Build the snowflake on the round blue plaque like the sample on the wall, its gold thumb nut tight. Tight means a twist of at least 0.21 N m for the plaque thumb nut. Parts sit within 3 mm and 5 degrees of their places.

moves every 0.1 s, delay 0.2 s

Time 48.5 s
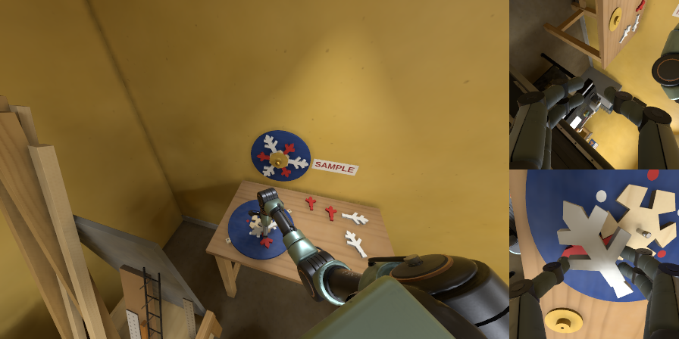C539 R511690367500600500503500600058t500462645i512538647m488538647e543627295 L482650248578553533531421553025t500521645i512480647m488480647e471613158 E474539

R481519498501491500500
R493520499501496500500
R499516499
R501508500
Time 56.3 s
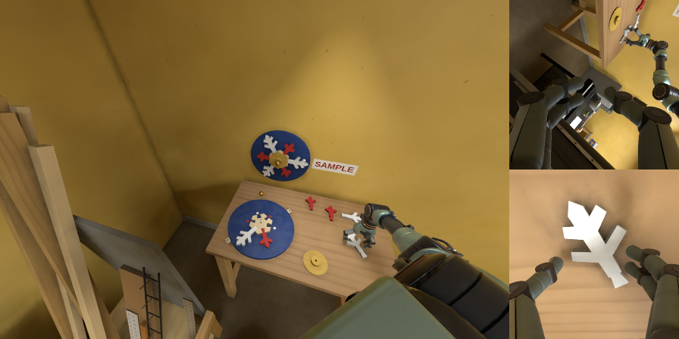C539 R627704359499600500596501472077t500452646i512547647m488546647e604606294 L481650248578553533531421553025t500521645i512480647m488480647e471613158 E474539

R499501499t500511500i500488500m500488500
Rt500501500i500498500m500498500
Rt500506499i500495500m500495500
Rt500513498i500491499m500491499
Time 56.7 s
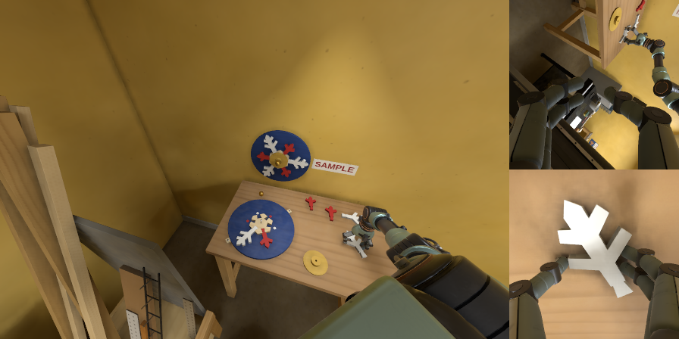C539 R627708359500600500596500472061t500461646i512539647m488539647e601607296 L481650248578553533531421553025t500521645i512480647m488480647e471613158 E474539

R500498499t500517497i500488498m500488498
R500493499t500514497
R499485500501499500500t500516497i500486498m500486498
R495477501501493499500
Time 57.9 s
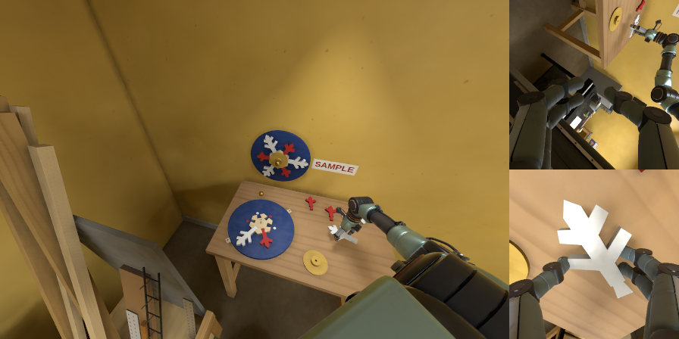C539 R608696363500600500584499554058t500462645i512538646m488538646e607605290 L481650248578553533531421553025t500521645i512480647m488480647e471613158 E474539

R460498509500447500500
R460499510500447500500
R460499510500448500500
R459499509500447500500
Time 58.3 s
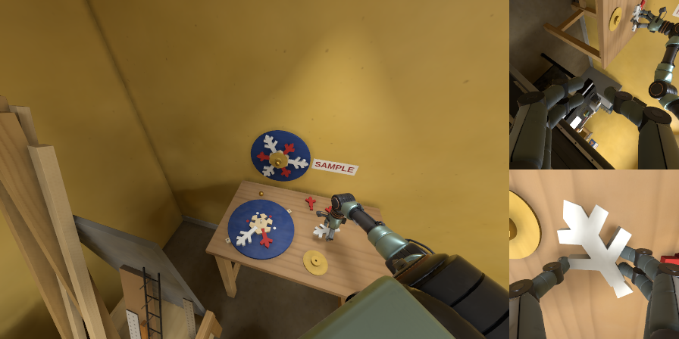C539 R592696368500600500523499597058t500462645i512538646m488538646e599611292 L481650248578553533531421553025t500521645i512480647m488480647e471613158 E474539

R460499509500447500500
R461499509500448500500
R460499509500447500500
R460498508500447500500
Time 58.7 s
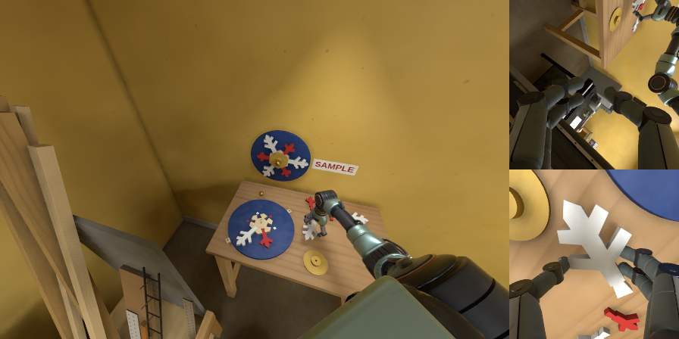C539 R575696372500600500449500586058t500462645i512538646m488538646e588617295 L482650248578553533531421553025t500521645i512480647m488480647e471613158 E474539

R460498509500447500500
R460499509500447499500
R461499509501449500500
R461499508501449500500
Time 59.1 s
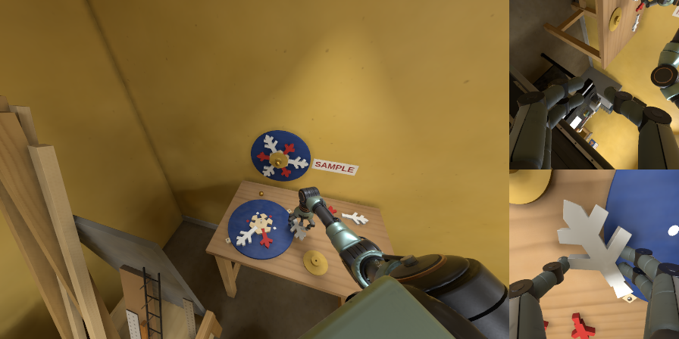C539 R558696376500600500403500525058t500462645i512538646m488538646e575621299 L482650248578553533531421553025t500521645i512480647m488480647e471613158 E474539

R462499508500448500500
R466502507500454500500
R473506506500464500500
R483509503501478500500
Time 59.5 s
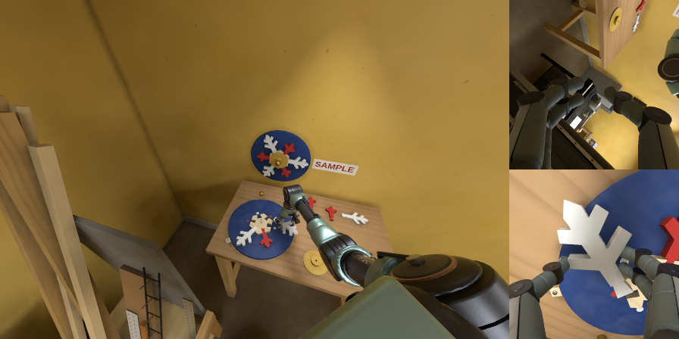C539 R542696380500600500412500453058t500462645i512538646m488538646e562621304 L482650248578553533531421553025t500521645i512480647m488480647e471613158 E474539

R493508501501490500500
R499505499
R500500499500499500500
hold
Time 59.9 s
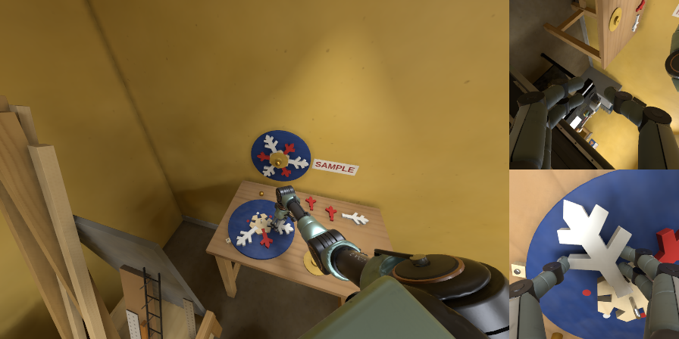C539 R536700382500600500429500430058t500462645i512538646m488538646e554620307 L482650248579553533531421553025t500521645i512480647m488480647e472613158 E474539

hold
R500499499
R500500499
R500501498
R499502498
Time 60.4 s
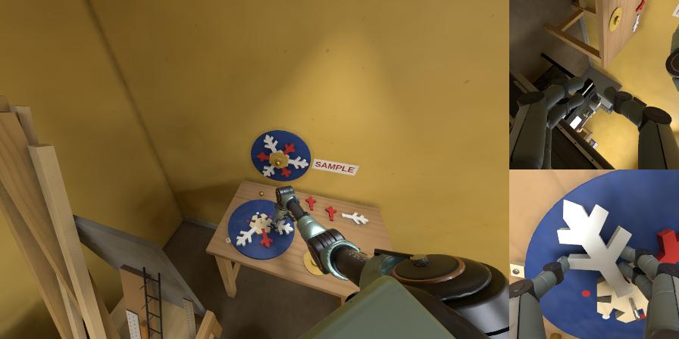C539 R536700382500600500429500429058t500462645i512538646m488538646e554619307 L482650248579553533531421553025t500521645i512480647m488480647e471613158 E474539

R499504498
R500504499
R500504499
R500504499
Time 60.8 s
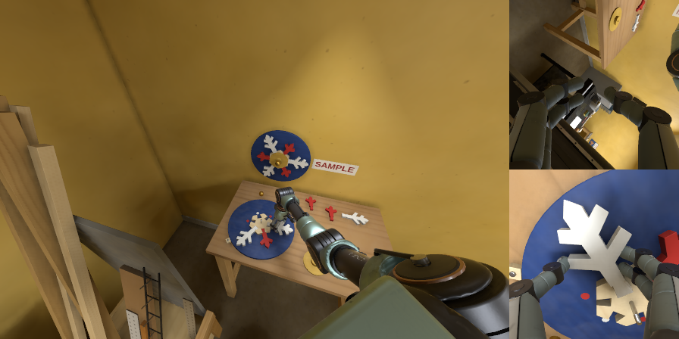C539 R535702381500600500429500429058t500462645i512538646m488538646e553619308 L482650248578553533531421553025t500521645i512480647m488480647e471613158 E474539

R500503499
R499503500
R499503500
hold
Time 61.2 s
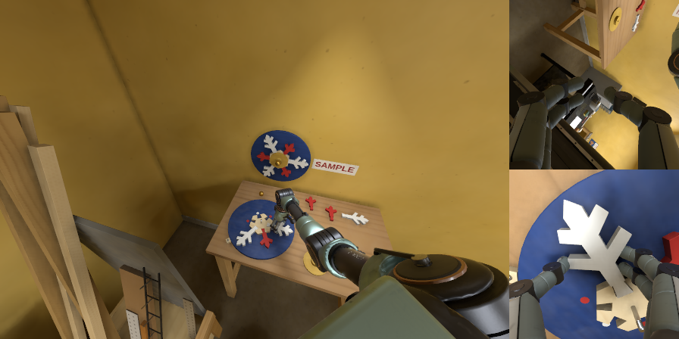C539 R535704382500600500429500429058t500462645i512538646m488538646e552619308 L482650248578553533531421553025t500521645i512480647m488480647e471613158 E474539

R499500499
R499499499
hold
hold
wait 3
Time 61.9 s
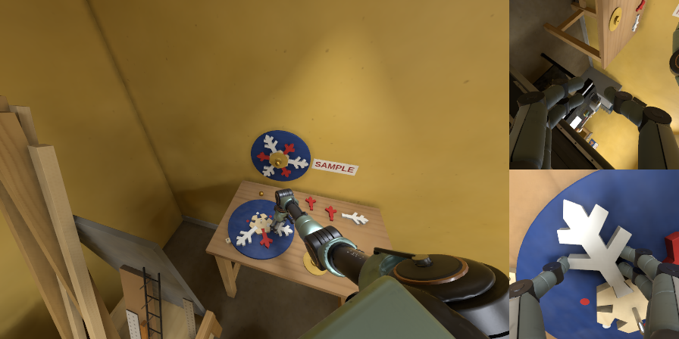C539 R535705382500600500429500429059t500462645i512538646m488538646e552618309 L482650248578553533531421553025t500521645i512480647m488480647e471613158 E474539

Rt500508499i500493499m500493499
R499498499t500501500i500500501m500500501
Rt500499500i500502500m500502500
R500497499t500498500i500503500m500503500
R500492499t500497500i500504500m500504500
R502485499500501500500t500497500i500503500m500503500
R511477497500504500500t500497500
R523471493500507500500
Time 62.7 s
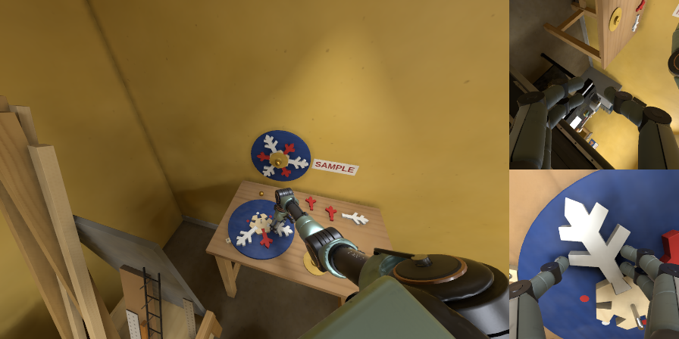C539 R535702382500600500429500429065t500459646i512541647m488541647e552619308 L482650248579553533531421553025t500521645i512480647m488480647e471613158 E474539

R539473488500512500500
R553479484500518500500
R561488483500521501500
R564495483500521501500
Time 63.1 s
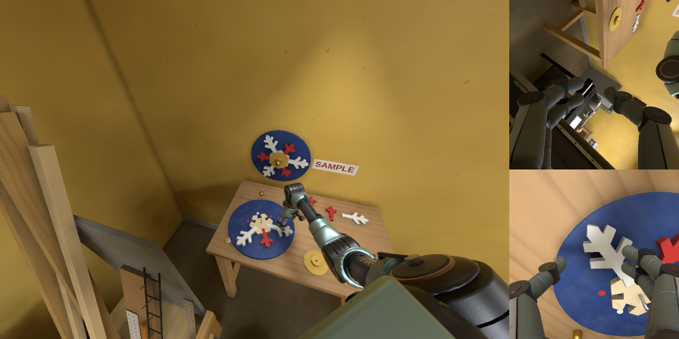C539 R547692379500600500420501440069t500457646i512542647m488543647e564622303 L482650248579552533531421553025t500521645i512480647m488480647e472613158 E474539

R558498484500519500500
R548498486500517500500
R533499490500512500500
R517499494499506500500
